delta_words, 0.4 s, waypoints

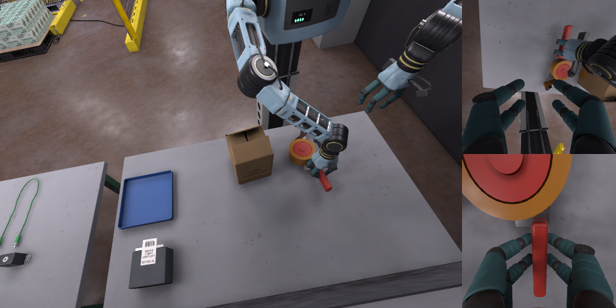R 264 772 373, 1 100 -1, 97 -1 23, 15, tips 19 -14 130, 19 17 131, -19 17 131, -19 -15 131. L 390 519 477, -20 98 2, -91 -18 -37, 43, tips 19 30 131, 19 -30 131, -19 -30 131, -19 30 131. Base. Camera 817, -10 85 52, 99 11 0

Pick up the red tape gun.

R up 168 tipaway 0 close 15t500527485i500461474m500461474r500537475 L right 0 tipaway 0 open 1t500500501i500500500m500500500r500500500 B500500500
